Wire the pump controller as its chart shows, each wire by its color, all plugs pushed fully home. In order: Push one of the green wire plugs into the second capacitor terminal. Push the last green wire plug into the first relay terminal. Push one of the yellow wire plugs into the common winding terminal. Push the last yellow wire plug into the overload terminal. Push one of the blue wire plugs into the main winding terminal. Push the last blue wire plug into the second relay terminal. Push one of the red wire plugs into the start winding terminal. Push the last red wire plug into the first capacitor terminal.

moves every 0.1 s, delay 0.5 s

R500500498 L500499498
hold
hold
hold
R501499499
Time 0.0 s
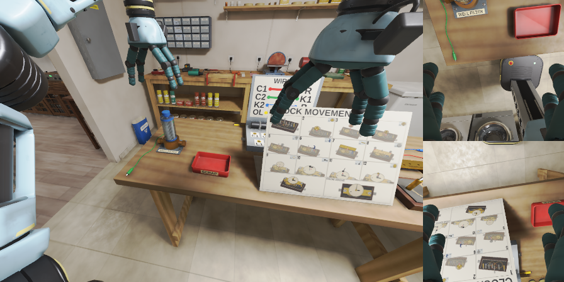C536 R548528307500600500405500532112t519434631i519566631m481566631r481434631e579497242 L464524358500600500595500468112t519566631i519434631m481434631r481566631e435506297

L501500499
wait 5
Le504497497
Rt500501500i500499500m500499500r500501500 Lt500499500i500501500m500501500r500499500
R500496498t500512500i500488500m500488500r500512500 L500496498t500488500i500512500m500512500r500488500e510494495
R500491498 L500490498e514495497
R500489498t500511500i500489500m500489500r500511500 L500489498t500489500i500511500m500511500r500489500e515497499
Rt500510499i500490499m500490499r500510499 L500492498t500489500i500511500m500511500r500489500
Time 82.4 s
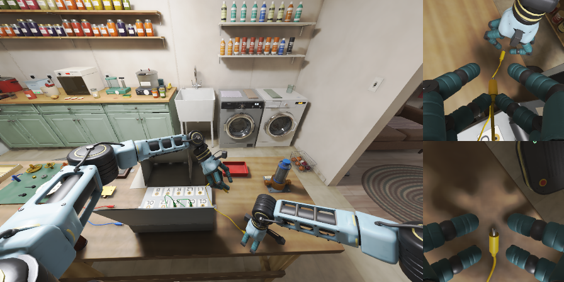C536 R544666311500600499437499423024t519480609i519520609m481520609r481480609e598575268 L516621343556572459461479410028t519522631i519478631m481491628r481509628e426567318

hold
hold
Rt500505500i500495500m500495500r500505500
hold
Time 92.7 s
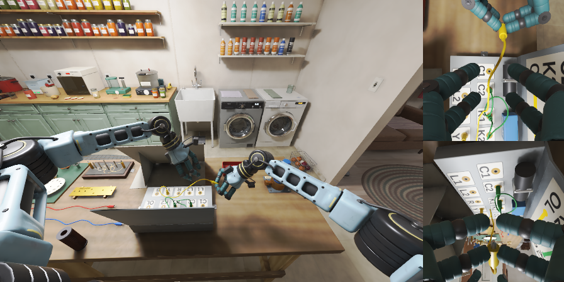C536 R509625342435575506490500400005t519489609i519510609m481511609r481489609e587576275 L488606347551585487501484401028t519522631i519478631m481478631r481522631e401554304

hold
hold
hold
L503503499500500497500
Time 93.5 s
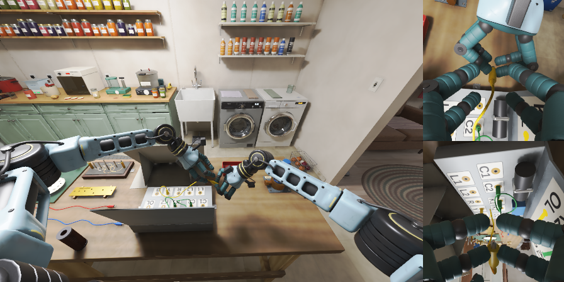C536 R509625342435575506490500400005t519489609i519510609m481511609r481489609e587576275 L499606344566575489507480402028t519522631i519478631m481478631r481522631e402556305

L512510497500500497500
L512508498
L510506497
hold
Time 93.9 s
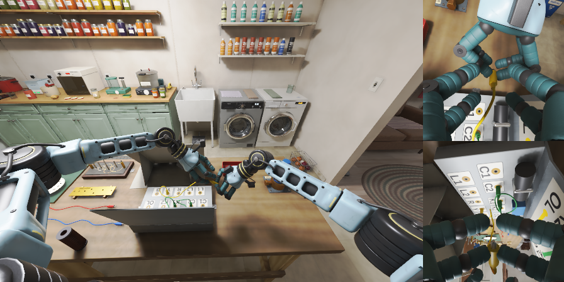C536 R509625342435575506490500401005t519489609i519510609m481511609r481489609e587576275 L500608345570571489506479402028t519522631i519478631m481478631r481522631e402558304

hold
hold
hold
hold
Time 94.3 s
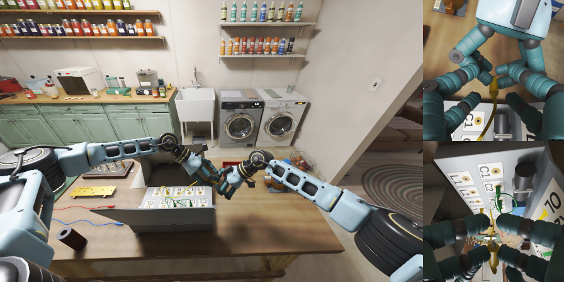C536 R509625342435575506490500400005t519489609i519510609m481511609r481489609e587576275 L504611344572568489505479402028t519522631i519478631m481478631r481522631e403560305

Lm500504501r500496501
Lm500509498r500491498
hold
Rm500489492 Lm500509497r500491497
Lm500509497r500491497
Lm500508497r500492497
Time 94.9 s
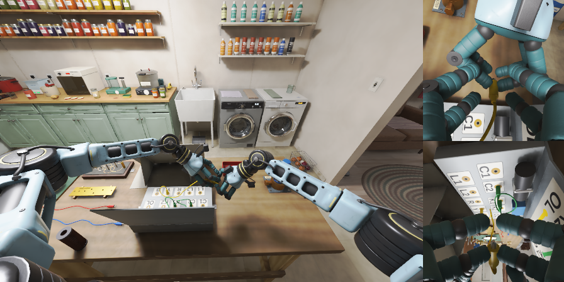C536 R509625342435575506490500400005t519489609i519510609m481511609r481489609e587576275 L505612344572568489505479402028t519522631i519478631m481478631r481522631e404560306

Lm500508497r500492497
Lm500508496r500492496
Rr500510493
hold
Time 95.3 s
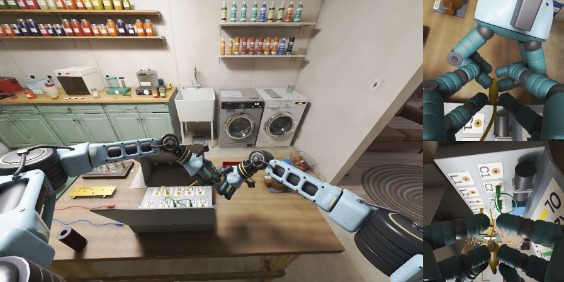C536 R509625342435575506490500400005t519489609i519510609m481510609r481489609e587576275 L505612344572568489505479402028t519522631i519478631m481487629r481513629e404560306

hold
Rt500491500i500510500m500500494r500499495
Rm500502494r500498495
Rt500492500m500503495r500496495
Rm500504497r500496497
Rm500505502r500495501
Rm500506504r500495504
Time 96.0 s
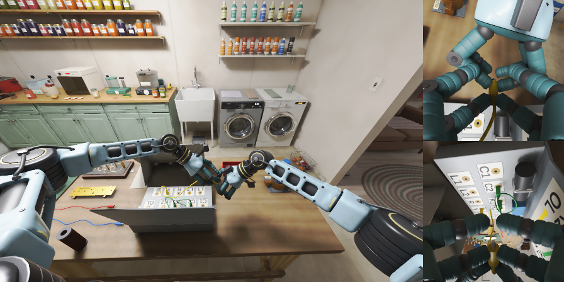C536 R509625342435575506490500400005t519489609i519510609m481510609r481489609e587576275 L505612344572568489505479402028t519522631i519478631m481491628r481509628e404560306

Rm500505505r500496505
hold
Rm500502502r500498502
hold
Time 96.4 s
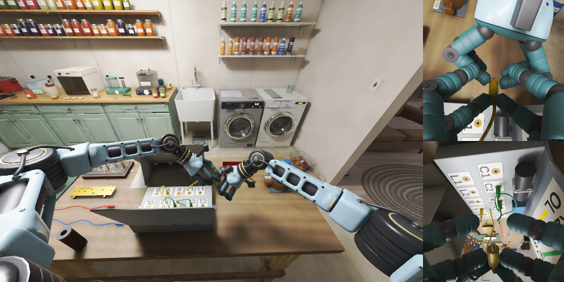C536 R509625342435575506490500400023t519480609i519520609m481514604r481485604e587576275 L505612344572568489505479402028t519522631i519478631m481491628r481509628e404560306

R505494498500501499500 L498499499500500501500
R511485497m500501500 L493497499500500503500
R520472497500503496500 L480497499501501508500
R527459498500506493500 L464498498502503516500
R528451499499509491500 L448503497503504522500
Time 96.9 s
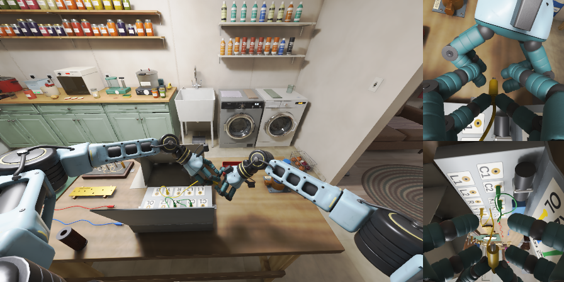C536 R509625342435575506490500400024t519480609i519520609m481519609r481481609e587576275 L505612344572568489505479402028t519522631i519478631m481491628r481509628e403560306

R524450499498510490500 L439506496503504525500e487489486
R519454500497510489500 L434510495503504525500e485491484
R516459501497509489500 L433513495503504525500e485495484
R513462502497509490500 L433516496503504524500e487498484
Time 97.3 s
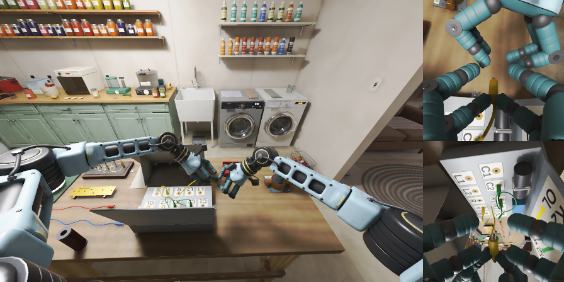C536 R513619342437577508488500401024t519480609i519520609m481520609r481480609e590574274 L501611344569572489506480402028t519522631i519478631m481491628r481509628e403559305

R511464502497509490500 L435518496503504524500
R510466501497509491500 L436522495504504524500
R509468501497509490500 L438526494504504524500
R508470501497509491500 L440532494504504523500
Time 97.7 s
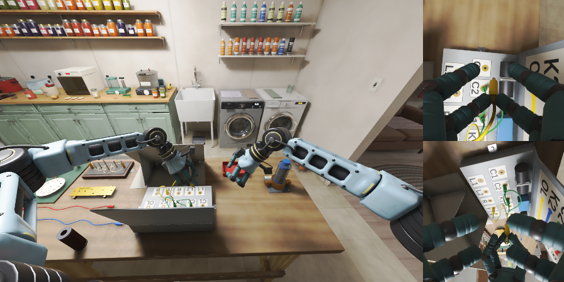C536 R521603343448584513476500403024t519480609i519520609m481520609r481480609e595563274 L480614344547588490506485401028t519522631i519478631m481491628r481509628e397556300

R507472502497509491500 L444537495504504523500
R506476501497508492500 L452542495505504522500
R505482501497507492500 L464544496505503519500
R504488500497505494500 L477540497504502514500
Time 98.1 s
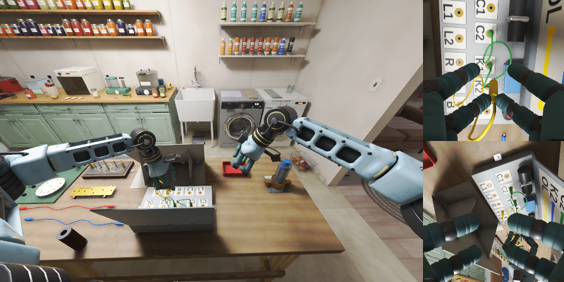C536 R525591344459590515466500406024t519480609i519520609m481520609r481480609e594553274 L457621343521597492505491401028t519522631i519478631m481491628r481509628e392556294

L488532498
L495521498501501504500
R501499498
hold
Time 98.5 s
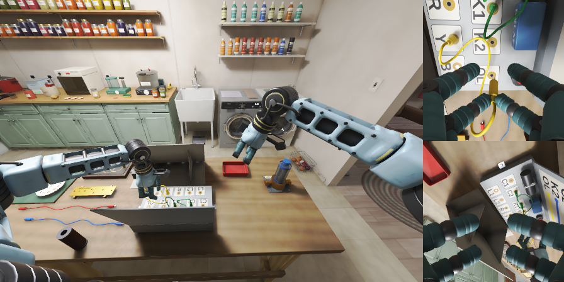C536 R528582345470594515456500410024t519480609i519520609m481520609r481480609e590545276 L438634342496600497502497400028t519522631i519478631m481491628r481509628e389558290

L501500498
R501499498
hold
L501500499
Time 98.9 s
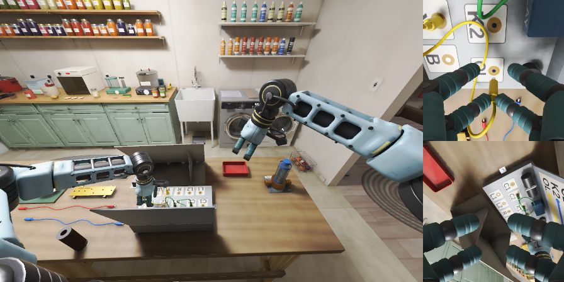C536 R528580345474596513453500412024t519480609i519520609m481520609r481480609e587542276 L433645342486599500501500400028t519522631i519478631m481491628r481509628e391560292

L501504499500500501500
L501509499500500502500
L501511499
L501511499
L501508499
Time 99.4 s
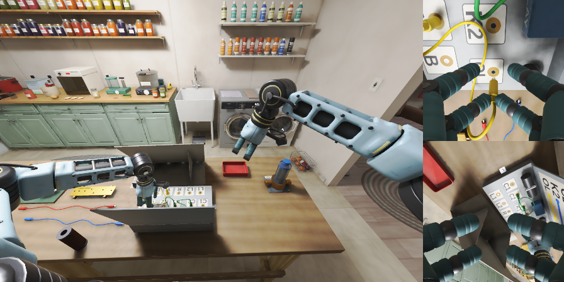C536 R528580345474596513453500412024t519480609i519520609m481520609r481480609e587542276 L433645342486599500501500400028t519522631i519478631m481491628r481509628e391560292

L500506499e503497505
Le503497504
hold
hold
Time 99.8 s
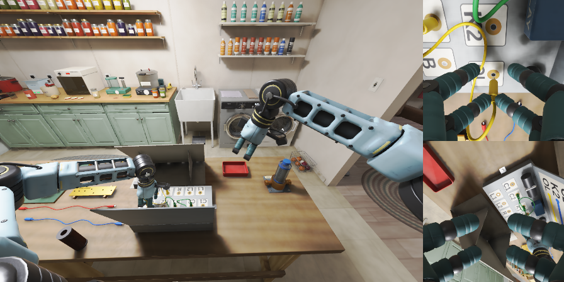C536 R528580345474596513453500412024t519480609i519520609m481520609r481480609e587542276 L434648342485599500501500400028t519522631i519478631m481491628r481509628e392561294

hold
L501503498
L501505498
L501507498
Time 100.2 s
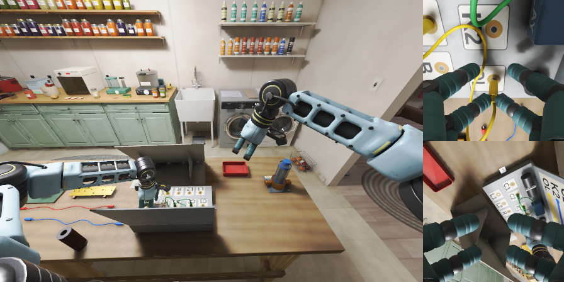C536 R528580345474596513453500412024t519480609i519520609m481520609r481480609e587542276 L433650342484599500501500400028t519522631i519478631m481491628r481509628e393561295

L500508499
L500510499
L499511499
L499510499
L500510499m500506498
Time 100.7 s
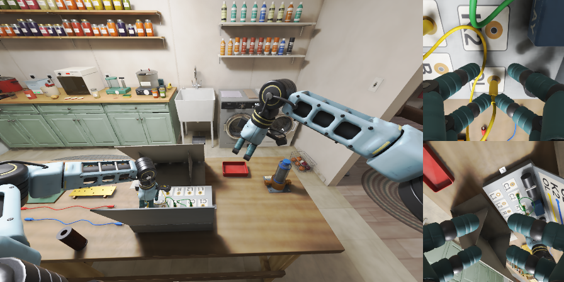C536 R528580345474596513453500412024t519480609i519520609m481520609r481480609e587542276 L434651342484599500501500400028t519522631i519478631m481491628r481509628e393561295

L500511499m500507498
hold
L499507499499500499500
L499504499
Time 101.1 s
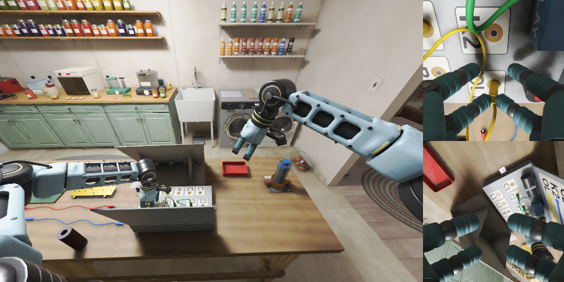C536 R528580345474596514453500412024t519480609i519520609m481520609r481480609e586542277 L433653342484599500501500400028t519522631i519478631m481491627r481509627e393561297

L499501499
L500499499
hold
L500500498
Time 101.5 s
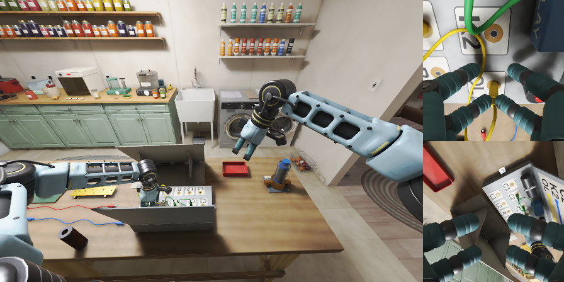C536 R528580345474596514453500412024t519480609i519520609m481520609r481480609e586543278 L433654343483599500501501400028t519522631i519478631m481491626r481509626e394562298

hold
hold
Lm500485504r500514504
Lm500482505r500516505
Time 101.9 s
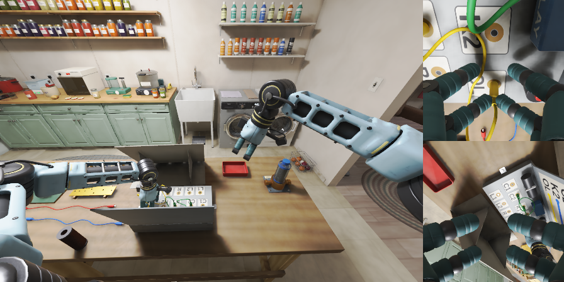C536 R528580345474596513453500412024t519480609i519520609m481520609r481480609e586542277 L433653342483599499501500400028t519522631i519478631m481492627r481510627e394561297

Lm500480505r500518505
L500498499m500491502r500509502
L500489499m500499500r500501500
L500478499m500504499r500497499
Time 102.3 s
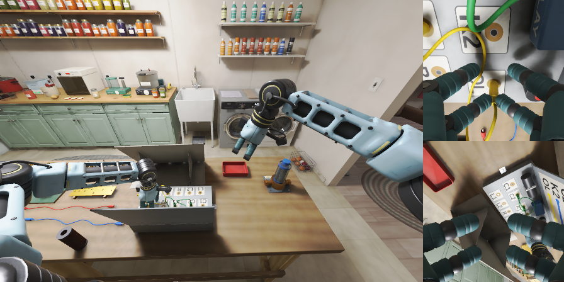C536 R528580345474596513453500412024t519480609i519520609m481520609r481480609e587542277 L434653342484599499501500400028t519522631i519478631m481491627r481510627e394561296

L499463500
L497452502
L493445505
L491443507
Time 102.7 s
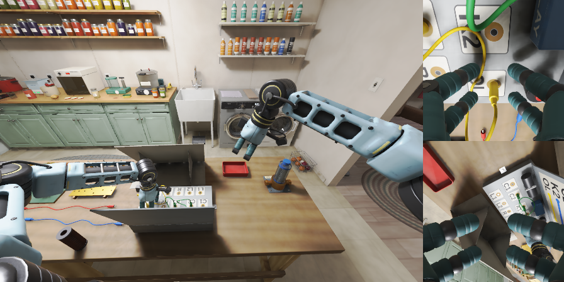C536 R528580345474596513453500412024t519480609i519520609m481520609r481480609e587542276 L434653342484599499501499400028t519522631i519478631m481474632r481526632e394561296

L488443510
L485444512
L482445514
L481447516
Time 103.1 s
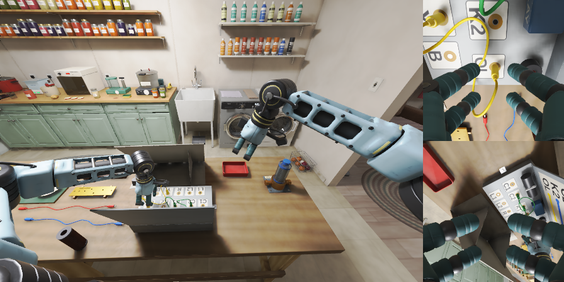C536 R528580345474596513453500412024t519480609i519520609m481520609r481480609e587542276 L433641342484599500501500400028t519522631i519478631m481477631r481523631e391559292

L481452515
L483459514
L487469510
L491477507
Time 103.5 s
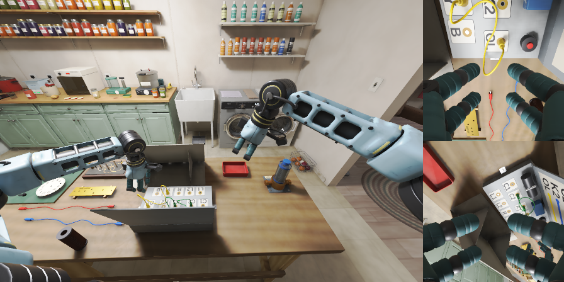C536 R528580345474596513453500412024t519480609i519520609m481520609r481480609e587542276 L428621346485599500501500400028t519522631i519478631m481478631r481523631e388557288

L495487503
hold
L500497499
hold
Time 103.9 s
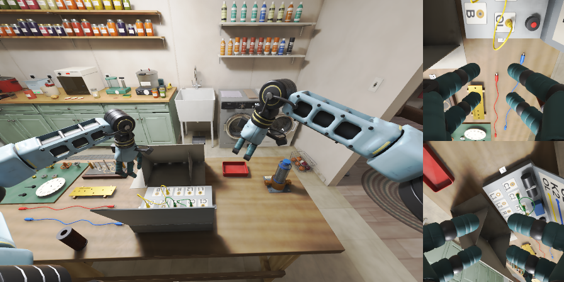C536 R528580345474596513453500412024t519480609i519520609m481520609r481480609e587542276 L422606352485599499501499400028t519522631i519478631m481478631r481523631e388555288

hold
hold
Lt500502501i500498501m500498501r500502501
Lt500513503i500487503m500487503r500512503
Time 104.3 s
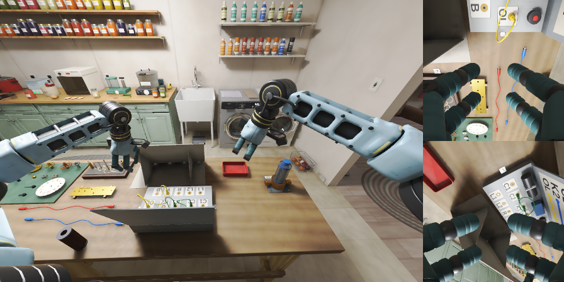C536 R528580345474596513453500412024t519480609i519520609m481520609r481480609e587542276 L420602353484599499501499400028t519522631i519478631m481478631r481523631e388554288

Lt500528503i500471503m500472503r500528503
Lt500535500i500461500m500462500r500538500
Lt500532496i500466497m500466497r500534497
Lt500520496
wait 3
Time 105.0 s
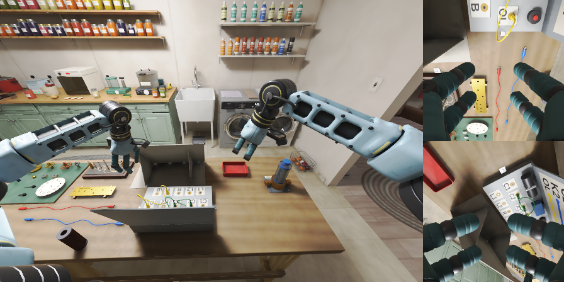C536 R528580345474596513453500412024t519480609i519520609m481520609r481480609e587542276 L420602353484599499501499400050t519534634i519468634m481468634r481532634e388554289

Rt500498503i500502503m500502503r500498503 Li500499500
Rt500489513i500511513m500511513r500489513
Rt500474520i500528521m500528521r500472521
Rt500464518i500539519m500539519r500461519
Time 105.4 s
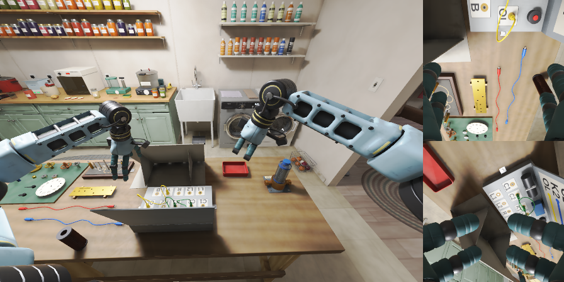C536 R528580345474596513453500412024t519480609i519520609m481520609r481480609e587542276 L420602353484599499501499400112t519566631i519436631m481436631r481564631e388554289

Rt500465510i500535511m500535511r500465511
Ri500521504m500521504r500479504
Ri500512500m500512500r500488500
hold
Ri500503499r500497499
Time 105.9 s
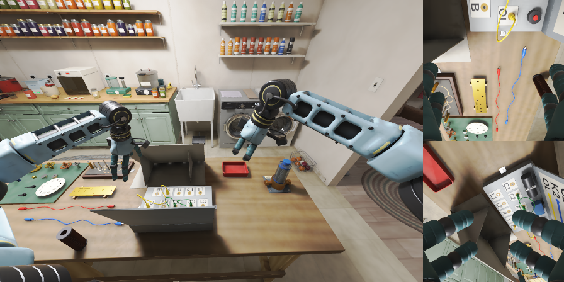C536 R528580345474596513453500412044t519469621i519529620m481529620r481471620e587542276 L420602353484599499501499400112t519566631i519434631m481434631r481566631e388554289

R501496498t500511500i500489500m500488500r500511500 L501496499t500488500i500512500m500512500r500488500
R501491498t500512500i500488500m500488500r500512500 L501491499
R500488498i500489500m500489500 L501488498t500488500i500511500m500512500r500488500
Rt500510499i500490499m500490499r500509499 L501491498t500489500i500510500m500511500r500489500
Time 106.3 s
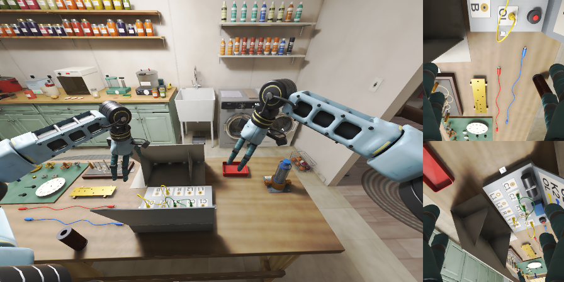C536 R528580345474596513453500412112t519435631i519563632m481563631r481437632e587542276 L420602353484599499501499400112t519566631i519434631m481434631r481566631e388554289

Rt500510499i500490499m500489499r500510499 Lt500488498i500511500m500511499r500489499
Rt500511500i500490500m500489500r500510500 Lt500488494i500511497m500512495r500489495
Rt500512500i500489500m500488500r500511500 Lt500487487i500511492m500512489r500488489
Rt500512500i500488500m500488500r500512500 Lt500485483i500513485m500517482r500483482
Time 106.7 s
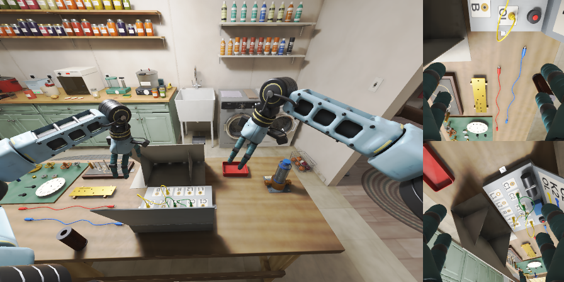C536 R528578345474596513453500412096t519444632i519557632m481556632r481444632e587542276 L420600353484599499501499400096t519556631i519444632m481444631r481556631e389554289

Rt500512500i500489500m500488500r500511500 Lt500487485i500515483m500514484r500485484
R501496498t500512500i500488500m500488500r500511500e499495500 L500496498t500490490i500513486m500511488r500489488e501494501
R501489498t500512500i500488500m500488500r500512500e499488500 L500488498t500491494i500510489m500509492r500492492e501487501
R501479498t500505500i500488500m500488500r500512500e499479500 L501479498t500495498i500509494m500508496r500492496e501478501
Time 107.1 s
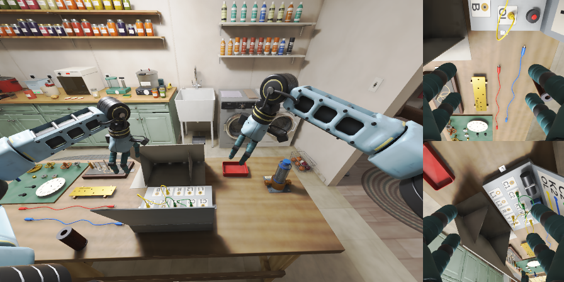C536 R528577345474596513453500412074t519456631i519546631m481545631r481454631e586541276 L420599353484599499501499400070t519542628i519455630m481456629r481544629e389554289

R501472498t500505500i500495500m500495500r500507500e498473500 L501472498t500497499i500508497m500502498r500498498e501472501
R501469498t500503500i500494500m500495500r500506500e498472501 L501469498t500497500i500503499m500502499r500497499e501471502
R501471498t500504499i500496499m500496499r500504499e498473501 L501470499t500499499i500501499m500502499e501471502
R501477498t500502500i500498500m500498500r500502500e499477501 L501477499t500496497i500505496m500507496r500493496e501475501
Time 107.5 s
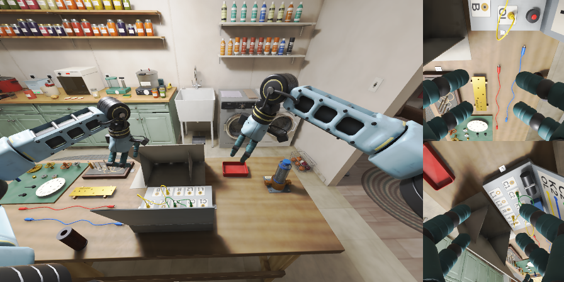C536 R528577345474596513453500412047t519470631i519533631m481532631r481466631e586541276 L420599353484599499501499400039t519526611i519471614m481472612r481528612e389554289

Ri500498500r500502500 L501487499t500499499i500502499m500501499r500498499
Lt500496498i500507497m500506497r500494497
Lt500501502i500499502m500499502r500501502
hold
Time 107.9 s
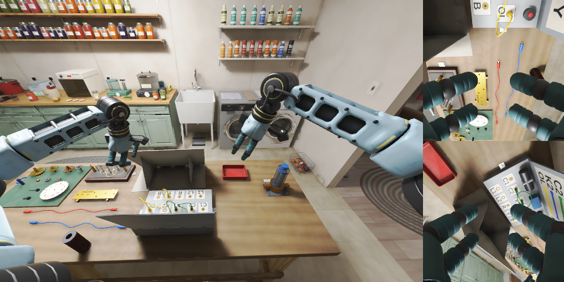C536 R528576345474596514453500412031t519477631i519525631m481524631r481476631e586541276 L420598353484599499501499400027t519521609i519478610m481477610r481523610e389554289

Li500497502m500498502r500502502
L500498498
hold
B500502501
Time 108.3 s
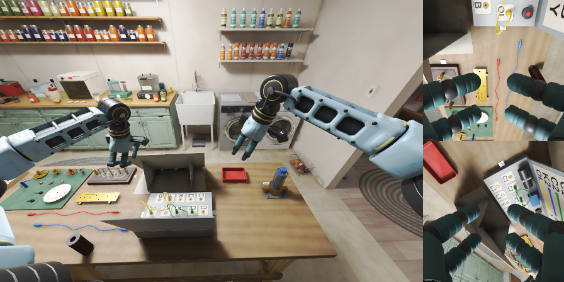C536 R528577345474596513453500412028t519478631i519522631m481522631r481478631e586540276 L420599353484599499501499400020t519518607i519482607m481481607r481518607e389553289

B500508506
R500499499 B499516512
B498525519
B497533525
L495501499 B497540530
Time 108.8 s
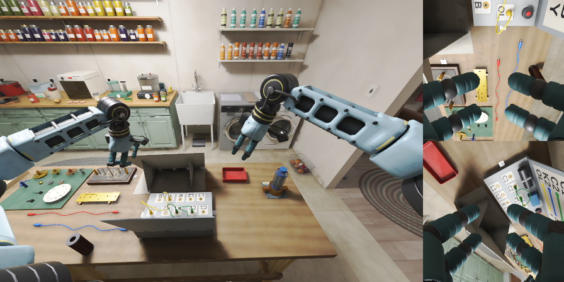C536 R528577345474596513453500412027t519478631i519522631m481522631r481478631e586540276 L420599353484599499501499400024t519520609i519480609m481480609r481520609e389553289

B497546535
B496551539
B495555541
B495557543
